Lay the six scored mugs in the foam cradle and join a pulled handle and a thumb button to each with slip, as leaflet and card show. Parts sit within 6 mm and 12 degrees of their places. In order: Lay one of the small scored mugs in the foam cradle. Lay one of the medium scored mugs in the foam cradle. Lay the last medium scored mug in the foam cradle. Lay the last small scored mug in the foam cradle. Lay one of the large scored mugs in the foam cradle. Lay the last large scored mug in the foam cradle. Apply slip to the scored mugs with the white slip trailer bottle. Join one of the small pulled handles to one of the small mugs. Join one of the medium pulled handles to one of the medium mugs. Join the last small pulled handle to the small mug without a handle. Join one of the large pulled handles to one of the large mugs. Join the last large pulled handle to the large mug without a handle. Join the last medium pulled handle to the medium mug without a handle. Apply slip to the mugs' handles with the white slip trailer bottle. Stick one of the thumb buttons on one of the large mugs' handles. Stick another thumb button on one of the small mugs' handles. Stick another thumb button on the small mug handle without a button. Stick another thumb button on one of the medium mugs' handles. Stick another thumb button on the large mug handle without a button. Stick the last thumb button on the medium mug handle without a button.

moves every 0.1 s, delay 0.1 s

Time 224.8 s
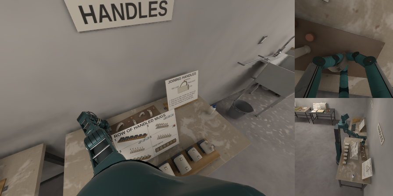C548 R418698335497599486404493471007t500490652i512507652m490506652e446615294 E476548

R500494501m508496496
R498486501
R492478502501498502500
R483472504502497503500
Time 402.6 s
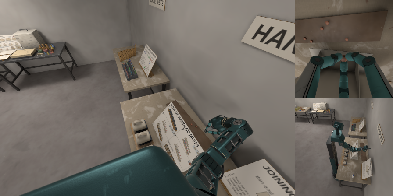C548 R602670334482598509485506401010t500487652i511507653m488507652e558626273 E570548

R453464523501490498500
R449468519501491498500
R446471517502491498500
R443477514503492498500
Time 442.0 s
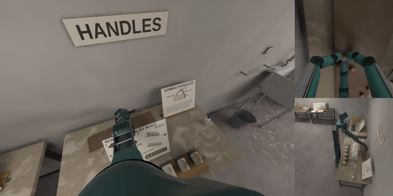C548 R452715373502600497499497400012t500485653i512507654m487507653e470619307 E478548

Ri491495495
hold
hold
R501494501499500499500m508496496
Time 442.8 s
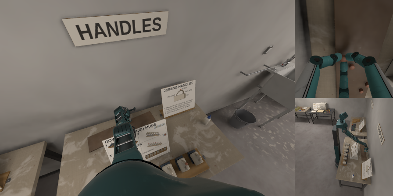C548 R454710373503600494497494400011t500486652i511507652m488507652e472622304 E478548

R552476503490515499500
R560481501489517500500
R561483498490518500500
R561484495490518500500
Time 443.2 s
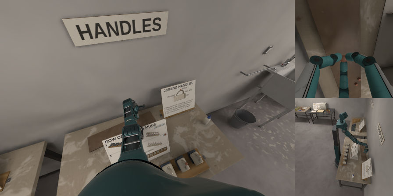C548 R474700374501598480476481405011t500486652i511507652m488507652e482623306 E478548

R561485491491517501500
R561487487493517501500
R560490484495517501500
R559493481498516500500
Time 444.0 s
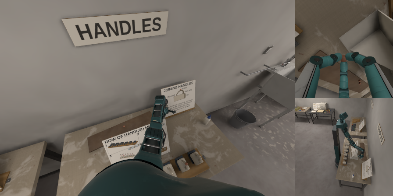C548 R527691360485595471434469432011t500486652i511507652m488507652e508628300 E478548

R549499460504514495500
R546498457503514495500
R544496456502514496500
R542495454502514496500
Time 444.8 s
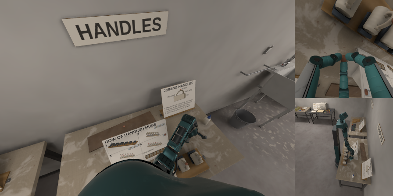C548 R567688322488599488407485466011t500486652i511507652m488507652e517642273 E478548

R527490461503513495500
R523494466503511495500
R519499472503508495500
R514505481502505497500
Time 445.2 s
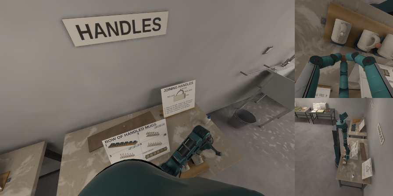C548 R579684305494600496401494485011t500486652i511507652m488507652e517644265 E478548

R509509488500503498500
R505506494
hold
hold
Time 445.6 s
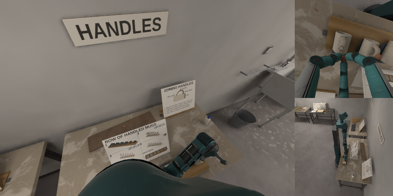C548 R584686299497600498401497490011t500486652i511507652m488507652e517645261 E478548

R503503497
R507505494t500505498i492494495m507495496
R507508494499500500500
R505510496
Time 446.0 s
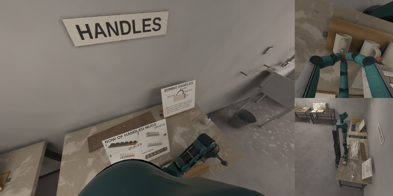C548 R586687297497600497401497490011t500486652i511506652m488507652e517645261 E478548

R502509498
R500507499i492494496m507495497
R500505500i492494496m507495497
R500504500i492494495m507494496
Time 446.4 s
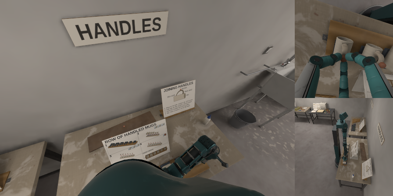C548 R587691296497600496401497490011t500486652i511506652m488507652e517645261 E478548

Ri492494495m507494496
Ri492494495m507494496
Ri492494495m507494496
Ri492494495m507494496
Rt500504498i494495496m505496497
Rt500501499i498498499m502499499
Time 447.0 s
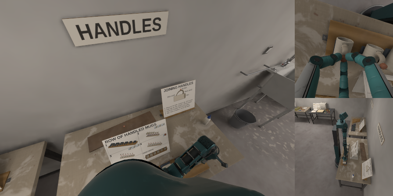C548 R587692296498600497401497490012t500485652i512507652m488507652e517645261 E478548

Rt500499500i501500500m499500500
Rt500499500i501501500m499501500
Rt500498500i502501500m498501500
R499501500t500497500i502501500m498501500
Rt500494500i506503500m495503500
Rt500493500i507504500m494504500
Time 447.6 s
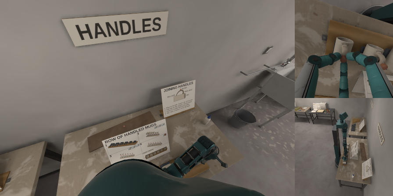C548 R587692296497600496401497490017t500482652i514508652m485508652e517645260 E478548

hold
hold
Rt500499501
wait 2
R500499500
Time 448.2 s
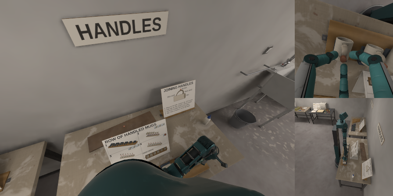C548 R587692296497600496401497490031t500476653i520512652m480512652e517645260 E478548

R501497500
R501493500
R500488500
R500483500
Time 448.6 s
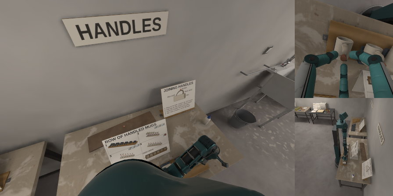C548 R587690296498600496401497490031t500476653i520512652m480512652e517645261 E478548

R500481501
R500483500
R500486500
R500492500
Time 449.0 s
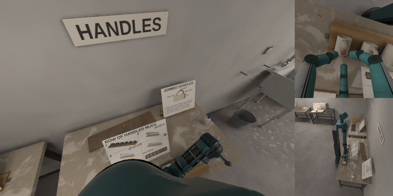C548 R587682296498600497401497490031t500476653i520512652m480512652e519644262 E478548

hold
hold
R496493506499499500500
R491486515499497501500
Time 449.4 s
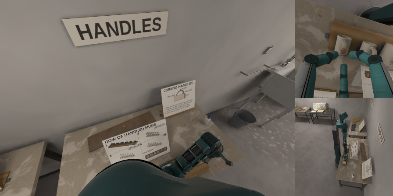C548 R587681297497600496401497490031t500476653i520512652m480512652e519644262 E478548

R484486526498495502500
R477490536497493502500
R471493544497491502500
R467494549497490502500
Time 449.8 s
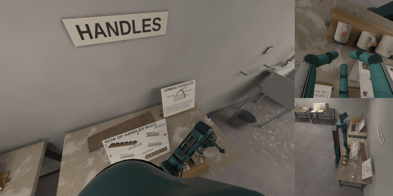C548 R579675310496600492402495481031t500476653i520512652m480512652e520643268 E478548

R465494549497490501500
R465493549497490500500
R465491549498490500500
R466489549499491500500
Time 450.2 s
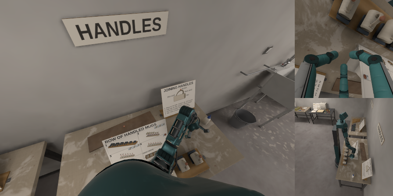C548 R564672331497599487406493467031t500476653i520512652m480512652e517639279 E478548

R466487548499492499500
R465487547499492499500
R462488545499492500500
R458490542499493501500
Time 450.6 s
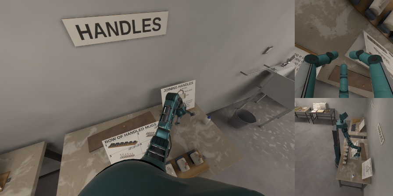C548 R548667352500599484411493455031t500476653i520512652m480512652e512632293 E478548

R453495536498493501500
R448501530498493502500
R446508522498493502500
R444514515497494502500
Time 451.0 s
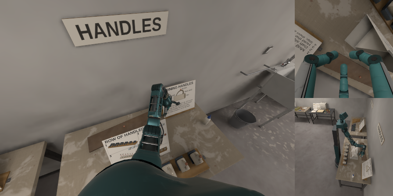C548 R527666367500598481417489446031t500476653i520512652m480512652e504625305 E478548

R444519509498495502500
R444521505499495502500
R445524500500495501500
R446525497502495500500
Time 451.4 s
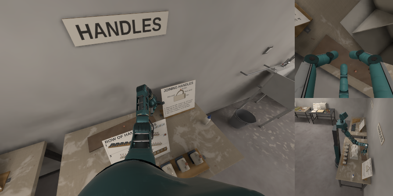C548 R502675371500597477422486440031t500476653i520512652m480512652e493622308 E478548

R447527494503494500500
R448528492503495500500
R449529489504495500500
R452529488505495500500
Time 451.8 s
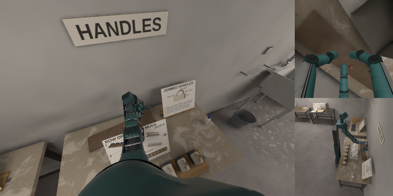C548 R479687368502598481427489433031t500476653i520512652m480512652e481625304 E478548

R458528488504495500500
R464525489504496500500
R471523490503497500500
R477521492502497500500
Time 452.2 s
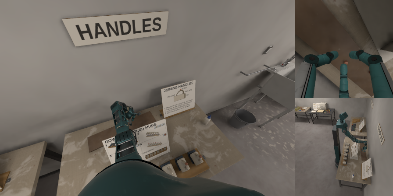C548 R461699363504599487432494427031t500476653i520512652m480512652e473628298 E478548

R484516496
R490511498501499500500
R495506499
hold
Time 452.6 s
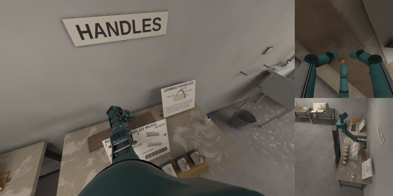C548 R455705361505599489433495426031t500476653i520512652m480512652e468626298 E478548

hold
hold
R491502502502501503500t500502500i499499500m502499500
R482506504504502506500t500504498i496498498m504498498
R481510504504502506500t500502500i499499500m501499500
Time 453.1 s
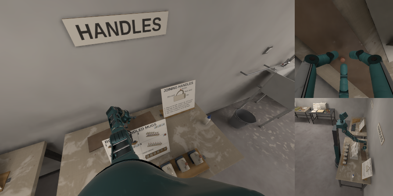C548 R452706362502600491433495426029t500477653i520511652m480511652e467625299 E478548

R485514503503502506500
R492515502503501504500
R498513501
R501510500501500501500
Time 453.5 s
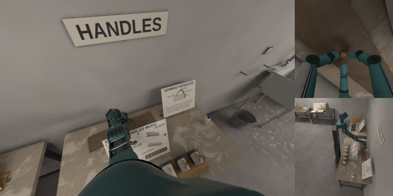C548 R447712363495600496432493427027t500478653i519511652m481511652e465622301 E478548

R500507500502500501500
R500505500
R500503499501499501500
hold
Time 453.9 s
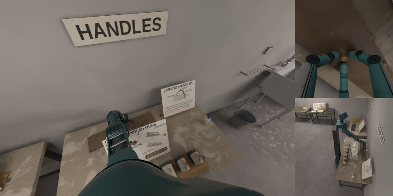C548 R446715363494600498432494427027t500478653i519511652m481511652e463618304 E478548

R501501499500500500500
hold
R500501500
hold
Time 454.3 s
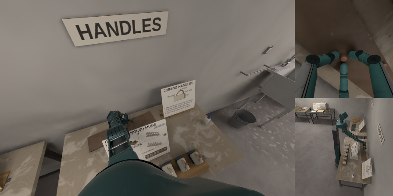C548 R447715363493600498432494427027t500479652i519511652m481511652e464620302 E478548

Rt500499500
Rt500502500i498499500m502499500
Rt500505500i496498500m504498500
Ri496498500
Rt500505500i496498500m504498500
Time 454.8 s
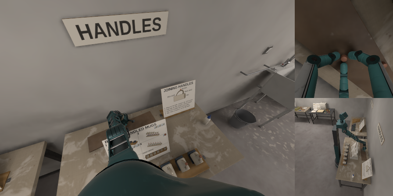C548 R447715363493600498432494427021t500482652i517510652m483510652e464620303 E478548

Rt500505500i496497500m504498500
Ri496497500m504498500
Rt500505500i496497500m504497500
Rt500501500i498499499m502499499
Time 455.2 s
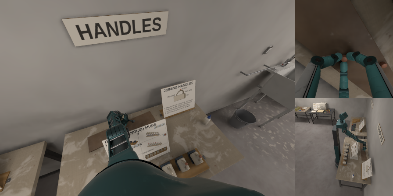C548 R447715363493600498432494427013t500487653i513508653m487508653e464620303 E478548

Rt500504497i494497496m506497496
Rt500506496i491495494m509495494
Ri492495495m508495495
hold
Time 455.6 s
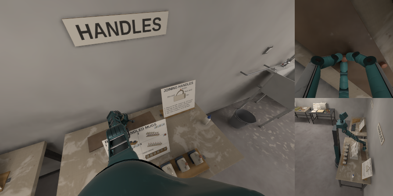C548 R447715363493600498432494427010t500488652i512507652m488507652e464620303 E478548

hold
R501493501499501499500
R503485503498501499500
R514477506496503500500
R529473507493505500500
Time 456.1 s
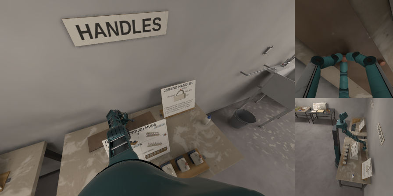C548 R447712363494600497432494427010t500488652i512507652m488507652e465622301 E478548

R545475509491506502500
R556479510490507503500
R561481508490507504500
R563482506491506505500
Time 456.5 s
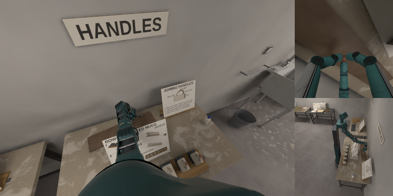C548 R465702367491598485426483435010t500488652i512507652m488507652e476624303 E478548

R562485501492506506500
R562485498493505506500
R563487495496504506500
R563488492498503506500
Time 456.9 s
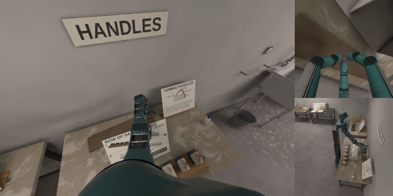C548 R492694367480595474423469445010t500488652i512507652m488507652e492623307 E478548

R561492486500502505500
R561494483502501503500
R558497476504501501500
R555498469506502500500
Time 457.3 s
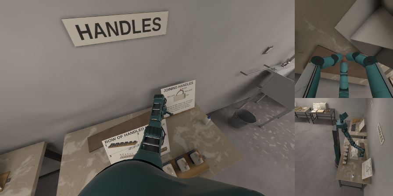C548 R520690362472593475423463448010t500488652i512507652m488507652e507626303 E478548

R549497461506503501500
R544495455506504502500
R537493449505505504500
R530490444503506506500
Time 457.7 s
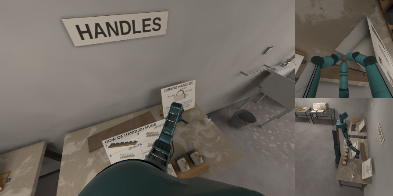C548 R542689346469594485422466448010t500488652i512507652m488507652e516636287 E478548

R521488442503506507500
R513488440503506507500
R501490439502506505500
R489493439501505502500
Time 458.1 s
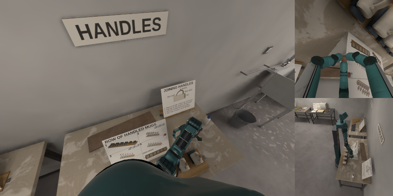C548 R552684320460591495420462453010t500488652i512507652m488507652e517643269 E478548

R477497443500504496500
R468500448500504490500
R466499453499503486500
R469497458499503484500
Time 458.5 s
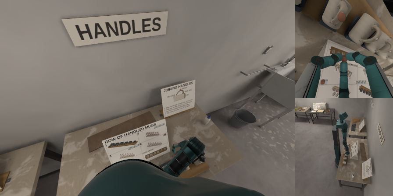C548 R543682295465594500415468458010t500488652i512507652m488507652e501649251 E478548

R476496464499502484500
R484497470500501486500
R493501480500500490500
R498505489500500495500
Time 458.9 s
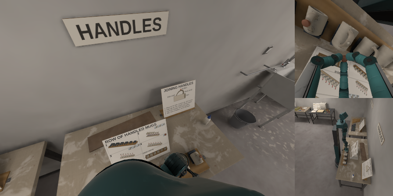C548 R533680279488599501409489461010t500488652i512507652m488507652e479647232 E478548

R500505496500500498500
hold
hold
hold
